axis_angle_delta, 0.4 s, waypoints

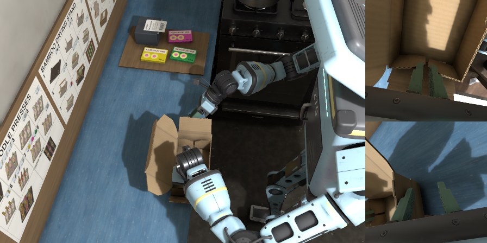R 482 -130 879, 59 42 -69, 4 -87 -50, 44. L 445 153 865, 1 0 -100, -100 -4 -1, 12. Base. Camera 372 657 2048, 10 -55 -83, -99 -16 -1

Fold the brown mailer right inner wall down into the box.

right position: 0.4 5.7 1.4; rotation: -0.03 0.92 0.40 0.1; gripper: 4.4
left position: -0.2 0.2 -1.3; rotation: 0.22 0.97 0.10 0.8; gripper: 1.3
base: 0.0 0.0 0.0
